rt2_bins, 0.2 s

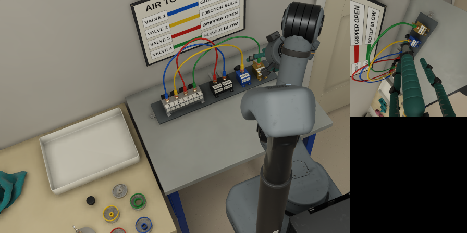R 602 -162 215, 63 13 -76, -19 -93 -32, 69. Base. Camera -339 367 1403, 57 -11 -81, -35 -93 -13

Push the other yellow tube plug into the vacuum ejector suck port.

0 119 126 151 126 137 127 115 128 128 128
